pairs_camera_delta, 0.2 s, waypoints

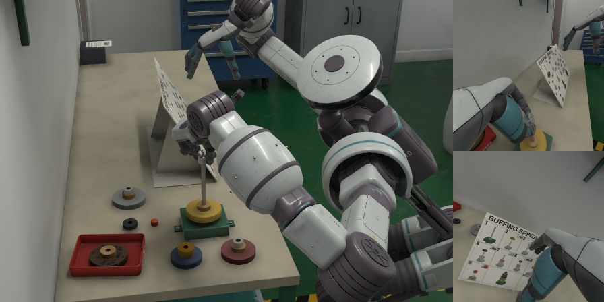R -40 -238 1875, 0 88 47, -100 -5 8, 119, tips 21 -14 152, 30 130 154, 6 130 154. L -62 15 1547, 25 64 73, 81 27 -51, 9, tips 22 -38 152, 23 -79 155, 9 -56 79. Camera 961, 0 -88 -47

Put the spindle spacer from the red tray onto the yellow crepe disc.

R: position x=+0 y=+0 z=+0 thumb thumb_x=+0 thumb_y=+0 thumb_z=+0 index index_x=+0 index_y=+0 index_z=+0 middle middle_x=+0 middle_y=+0 middle_z=+0 | L: position x=+0 y=+2 z=+1 grip=-9 thumb thumb_x=+1 thumb_y=-9 thumb_z=-2 index index_x=+1 index_y=+10 index_z=-2 middle middle_x=+0 middle_y=+0 middle_z=+0
